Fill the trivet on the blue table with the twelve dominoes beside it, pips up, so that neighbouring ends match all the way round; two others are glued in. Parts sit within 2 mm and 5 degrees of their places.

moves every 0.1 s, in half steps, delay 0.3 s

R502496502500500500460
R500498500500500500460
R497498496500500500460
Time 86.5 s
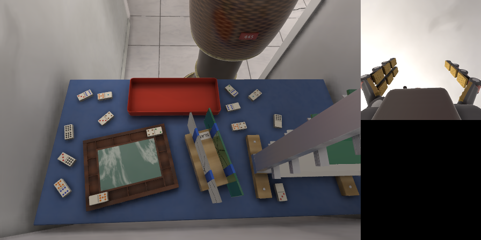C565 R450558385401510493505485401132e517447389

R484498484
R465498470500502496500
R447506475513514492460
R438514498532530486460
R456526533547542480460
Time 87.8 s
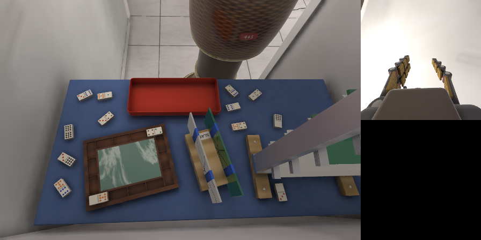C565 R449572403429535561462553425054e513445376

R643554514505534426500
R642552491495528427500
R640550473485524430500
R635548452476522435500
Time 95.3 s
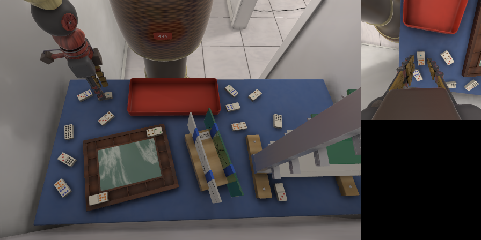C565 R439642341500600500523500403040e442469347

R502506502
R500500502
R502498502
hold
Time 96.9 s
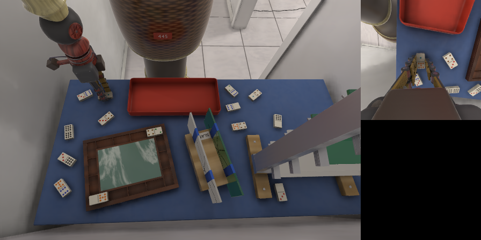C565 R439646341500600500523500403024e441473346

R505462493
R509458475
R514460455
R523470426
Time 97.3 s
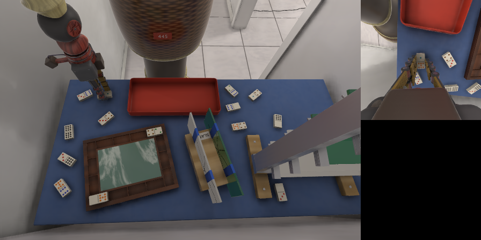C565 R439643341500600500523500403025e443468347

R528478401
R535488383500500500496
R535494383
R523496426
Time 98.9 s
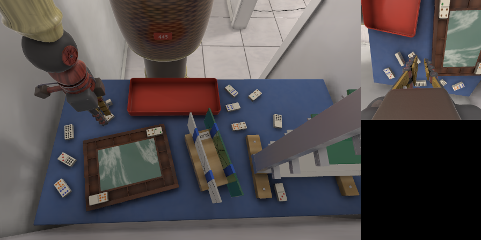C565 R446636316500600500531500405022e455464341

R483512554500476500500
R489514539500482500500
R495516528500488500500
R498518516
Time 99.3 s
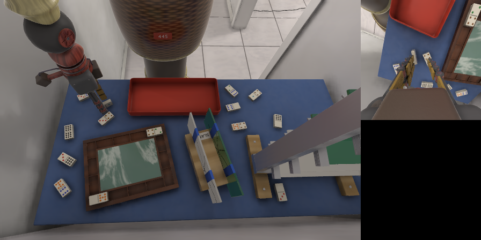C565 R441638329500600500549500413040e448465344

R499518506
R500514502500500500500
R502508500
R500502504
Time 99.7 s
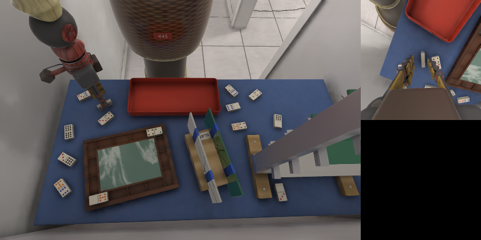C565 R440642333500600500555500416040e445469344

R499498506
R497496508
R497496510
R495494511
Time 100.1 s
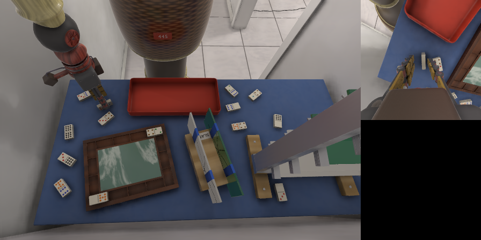C565 R440644334500600500555500416040e444470343

R495494511
R495492509
R497492510
R497490508
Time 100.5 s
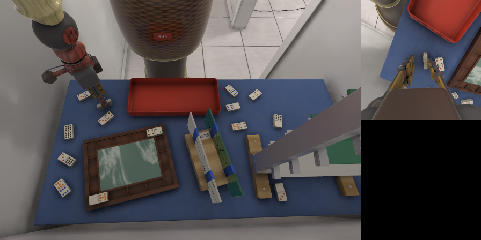C565 R438643336500600500555500417040e443470345

R497490508
R500488504
hold
R502494502
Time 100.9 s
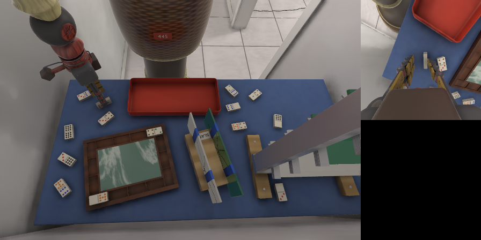C565 R437642337500600500555500416040e443469346

hold
hold
hold
hold
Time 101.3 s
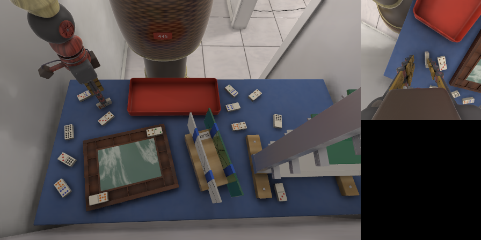C565 R437641337500600500555500416040e443468347

R504494502
R504492502
hold
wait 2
R504496499500500500486
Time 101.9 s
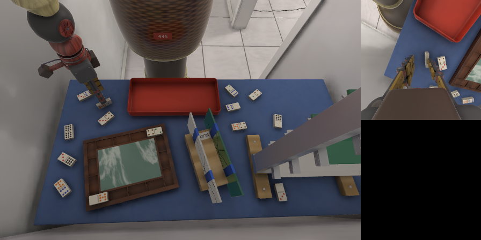C565 R437641337500600500555500416040e443467347

R507496495
R511496489
R514498486500498500500
R512498485
R510500487
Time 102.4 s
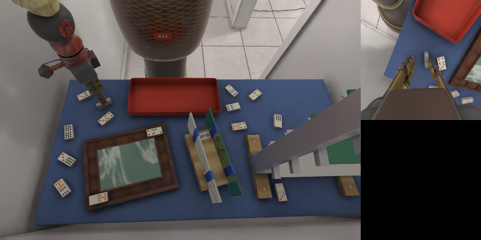C565 R438641336500600500555500416037e444467346

R507504493
R504506497
R502508500498500500500
R502510502498500500482
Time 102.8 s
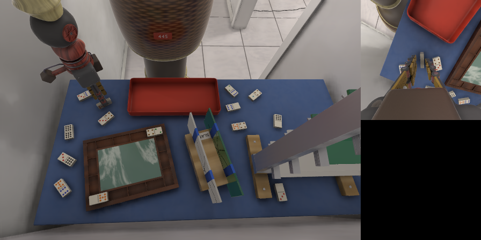C565 R440641333500600500556500417026e446468345

R502508502
R502504502
hold
hold
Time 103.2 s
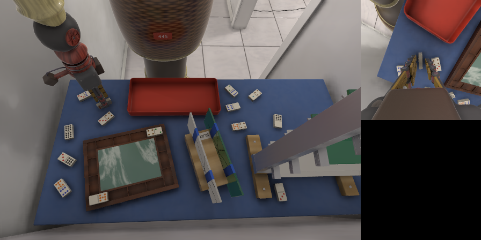C565 R441644333500600500556500417026e446471343

hold
hold
hold
hold
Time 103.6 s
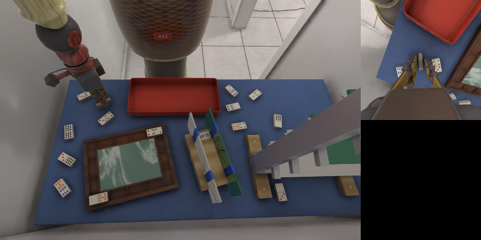C565 R441644333500600500556500417015e446471343

R502496500500500500496
hold
hold
hold
R502492502502500498500
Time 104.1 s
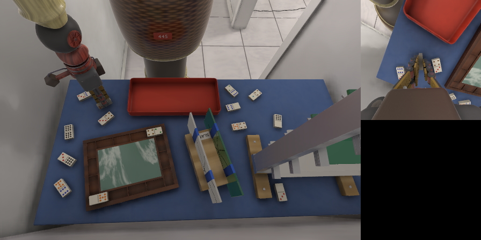C565 R441644333500600500556500417011e446471343

R500490502504500497500
R500486504511502493500
R502486502515510492500
R502484502519526492500
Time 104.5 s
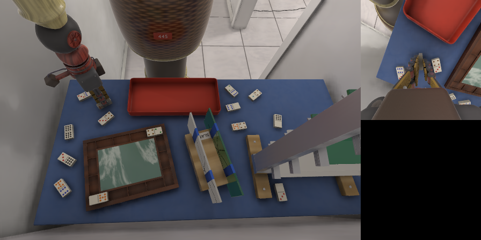C565 R441644333500600501556501417011e446470343

R503488504521544495500
R501490504522564499500
R503496506526582505500
R503498506527594511500
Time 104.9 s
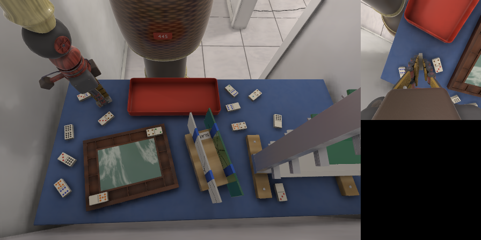C565 R441641333506599512546507411011e445470342

R505502509528598516500
R505500509528598522500
R503496508529598524500
R505494511529598528500
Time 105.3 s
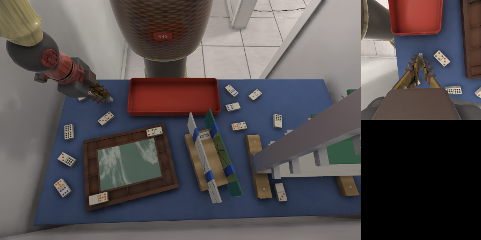C565 R441641334513596524489525404011e444473339

R505492509529596530500
R507492509528594534500
R505492509528594536500
R505492509530594538500
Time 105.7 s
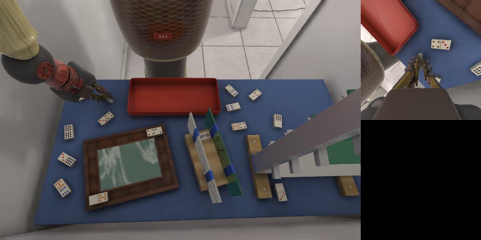C565 R441641336516593533427534440011e444476337

R505492509530594538500
R505496507531592542500
R503498506531590544500
R503498506531588546500
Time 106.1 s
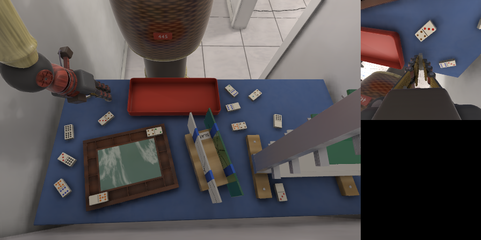C565 R442640337517589541402517505011e444478336

R501498504530588548500
R503500504532588552500
R502504500532586554500
R502506498530580554500
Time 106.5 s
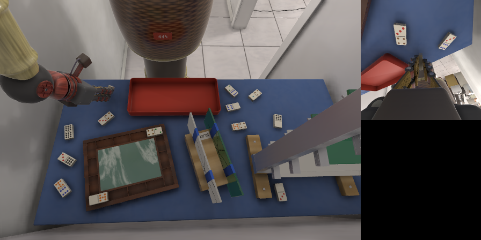C565 R443640338518585549424481562011e445482333

R502510500528574552500
R502512500525562543500
R502510502520548535500
R502508500513528522500
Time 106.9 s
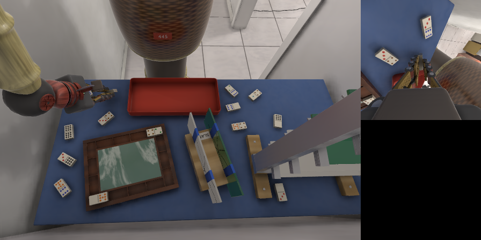C565 R443641338518580557482446582011e445488330

R502506500508514513500
R502504502507504505500
R502502502
R502500500502500500500
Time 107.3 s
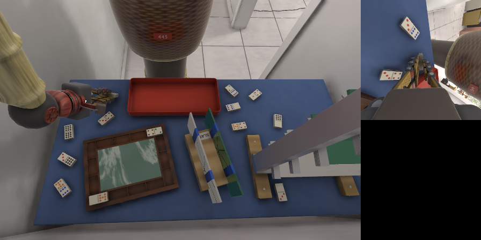C565 R443644337519577561518436574011e445493328

R502500500502500500500
hold
hold
hold
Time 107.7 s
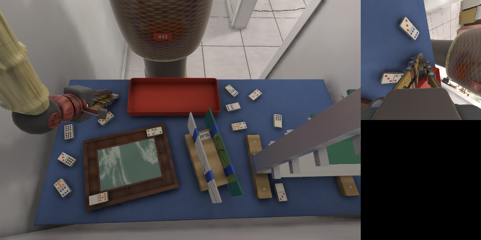C565 R443645337518575564520434572011e446495327

hold
hold
R502498502500500500510
hold
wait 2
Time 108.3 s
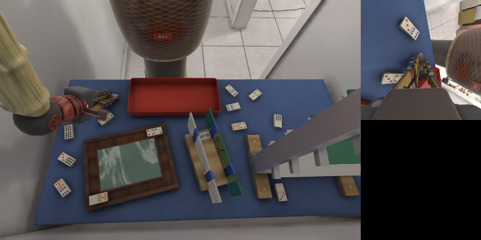C565 R443645337518574564520433572011e446495327

hold
R502498502
hold
R500496500
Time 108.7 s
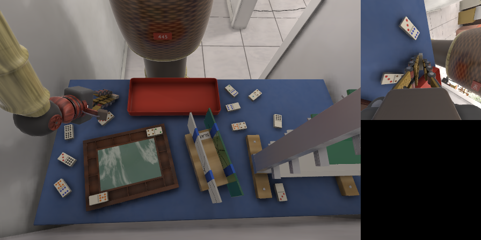C565 R443645337518574564520433572016e446496327

R500492498
R501488494
R501486492
R499484492
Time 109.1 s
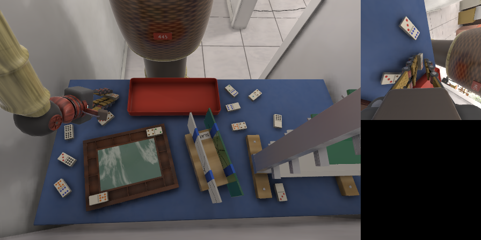C565 R443645337518574564520433572021e446495327

R497484492
R499486494498500500500
R499490496496500500500
R500492498490502501500
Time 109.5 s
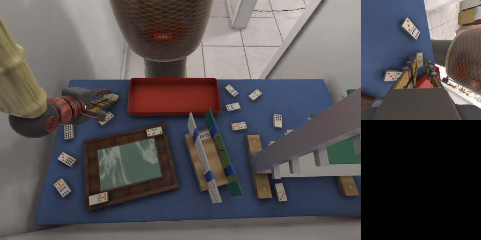C565 R442643335518575564520433572021e446494327

R500492500482502502519
R501490504473502505500
R501490508467502506500
R503490508461502509500
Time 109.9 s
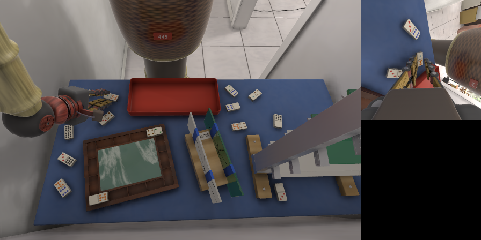C565 R442642334519578560521437575021e446489329

R503492508458500511500
R504494513460500511500
R504496515462500511500
R504498515462500513500
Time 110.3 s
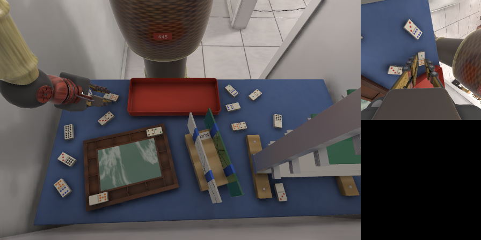C565 R442641335515591540524458587026e446476337

R504498515464500514500
R504498513470500512500
R503498508478502511500
R503500504487500506500
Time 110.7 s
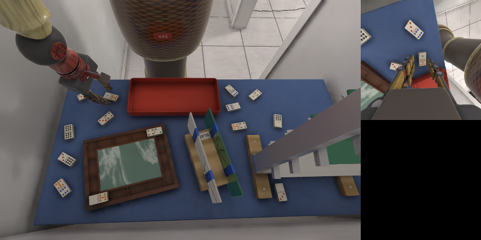C565 R443641337506599514526485595040e447468345

R504500502494500503500
hold
hold
hold
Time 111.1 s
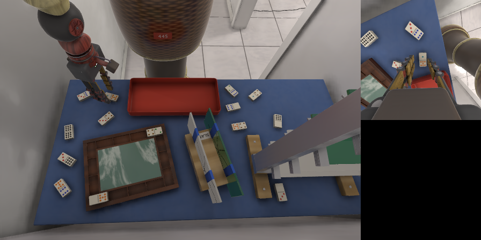C565 R443641339500600500527500596040e447468347

R504498502
R505500505
R507502507
R507504507
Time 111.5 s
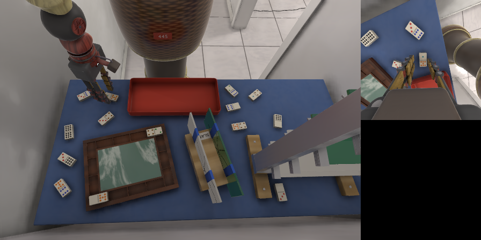C565 R443641339500600500527500596040e447468347

R507506507
R505510505
R503512504500502500500
R502512502
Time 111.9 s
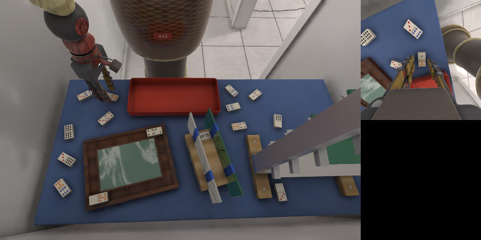C565 R444643340500600500527500596040e448469346

R502510500
R502508502498500500479
R502506502
R501502504500500500500
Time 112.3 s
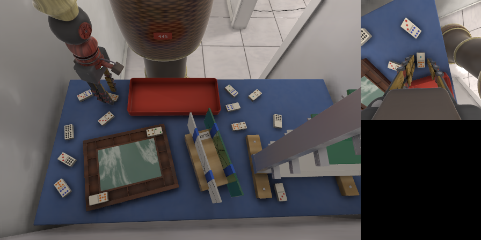C565 R445645340500600500528500596040e447472345

hold
hold
hold
hold
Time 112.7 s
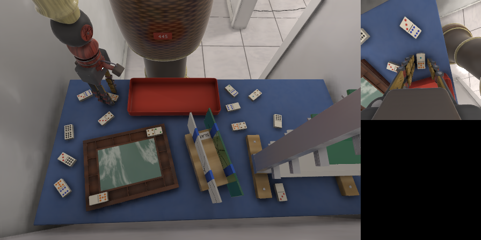C565 R445647340500600500528500596036e446473345

Re496500481
hold
R502498500500500500492
hold
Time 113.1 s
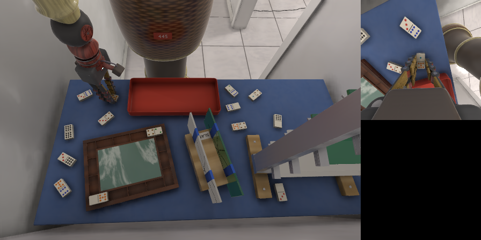C565 R445647340500600500528500596024e446473344

hold
hold
R502490502500500500490
R502482502
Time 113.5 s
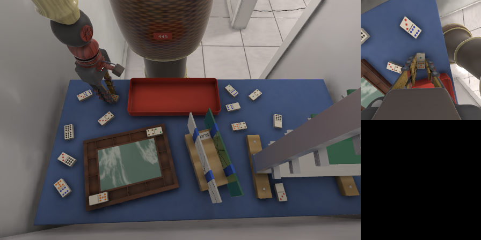C565 R445647340500600500528500596024e446473344

R500470500500498500500
R502462498500494500500
R504458486500482500500
R507462479500468500500
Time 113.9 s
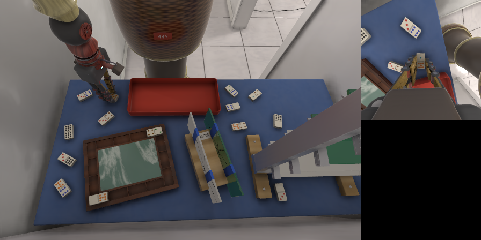C565 R445644340500600500527500596024e447470345

R507472475500466500500
R507484477500468500500
R507492479500470500500
R506492481500470500500
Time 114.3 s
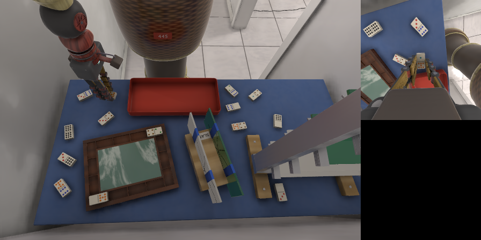C565 R446637336500600500510500600024e450464346

R506490481498472500500
R507490479498472500500
R507496477500466500500
R507498473500462500500
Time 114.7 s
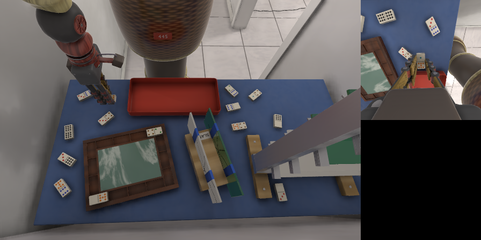C565 R446636331500600500489500599024e452462343

R510498471500460500500e511504479
R510496471498460500500e512506485
R508496467498454500500e512506487
R512496451500434500500e518510482
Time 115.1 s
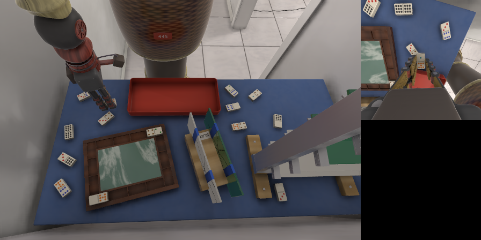C565 R448635326500600500464500593024e453462339

R516496433500412500500e525514477
R518496422500400500500
R520496422500398500500
R518496424498398500500
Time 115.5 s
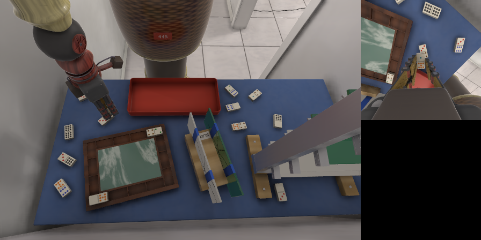C565 R450635316500600500427500568024e457463336

R518496424498398500500
R517496426498398500500
R518494422498398500500
R518496424498398500500
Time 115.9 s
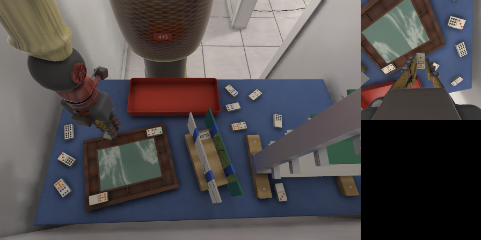C565 R453635300500600500400500504024e462466331

R518496424498398502500
R518496424498398502500
R518494424498398500500
R517496426500400500500
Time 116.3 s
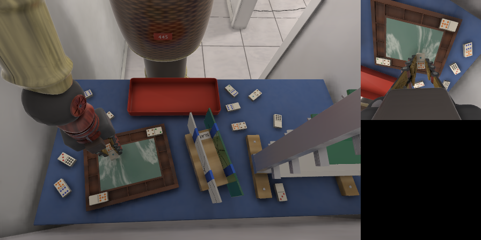C565 R457635284500600500422500437024e466470327

R515496427498402500500
R514498435498412502500
R513502447498426500500
R511504463498448500500
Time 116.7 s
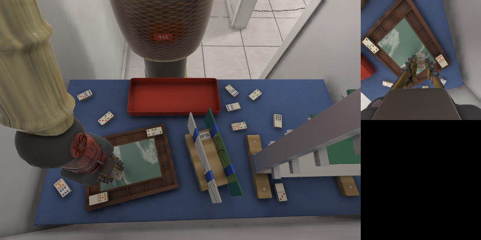C565 R460635268500600500482500402024e470476323

R507508479498468500500
R503512492
R500512498498496500500
R500510502
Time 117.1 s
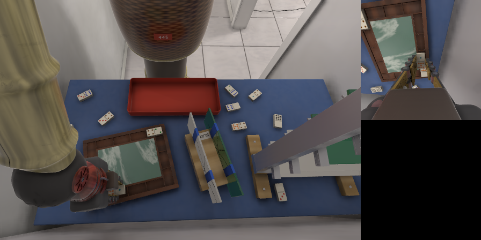C565 R462637259500600500522500402024e472481320

R500506504
R500502502
hold
hold
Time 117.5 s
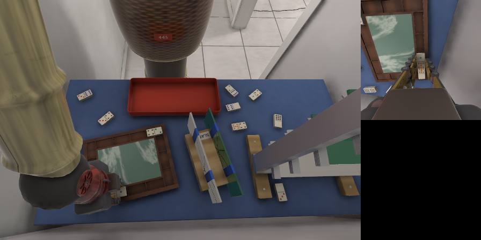C565 R462640258500600499524499403024e472483319

R502496502
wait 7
R498500502500498500500
R498504502
R498508502
R498508500
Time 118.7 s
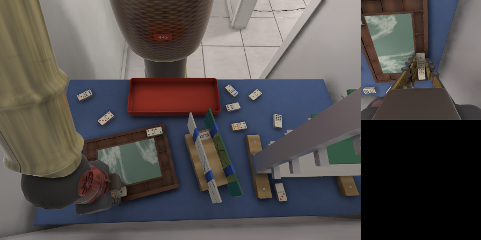C565 R462640258500600499524499403024e472484319

R500508502
R500508502
R502506502
R502504502
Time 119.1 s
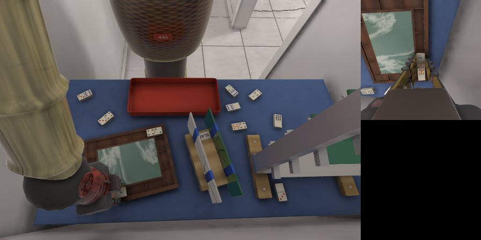C565 R461642258500600500524499403024e471486318

R500502502500498502500
hold
R500498502500500500500
hold
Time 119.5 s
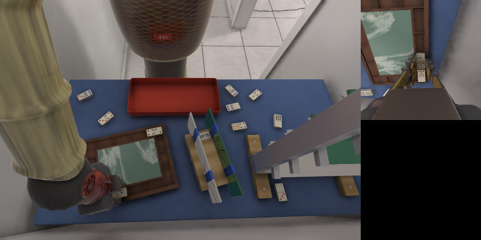C565 R461644258500600500525500403024e471487318

hold
R502498502500500500510
R502498502500500500508
hold
R500498502
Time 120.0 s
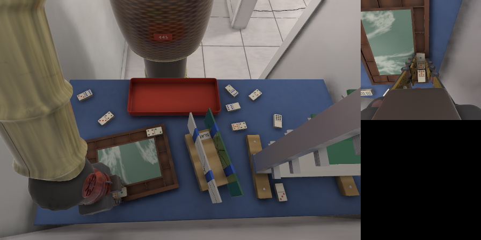C565 R461644258500600500525500403024e471487318

hold
hold
hold
hold
R502486502500500500507
